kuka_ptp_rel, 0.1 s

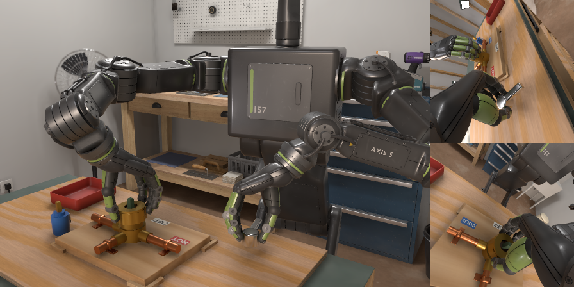R joints 93 20 -101 48 125 -110 -132, 512 -175 86, 0 0 -100, -96 30 0, 49, tips 13 15 124, 21 78 125, 4 80 125, -13 72 122, -28 75 109. L joints 57 38 -60 115 65 -66 -24, 454 51 52, 33 3 -94, -10 100 0, 25, tips 15 -28 124, 21 -69 125, 4 -67 125, -12 -63 122, -28 -65 109. Torso joints 419. Base. Camera 1094 258 405, -89 -39 -26, -40 92 -1

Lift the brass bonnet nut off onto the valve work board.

R: PTP_REL {A1 0.29, A2 0.29, A3 0.39, A4 0.23, A5 0.41, A6 -0.16, A7 0.91}
R: GRIP(34.3)
L: GRIP(9.7)
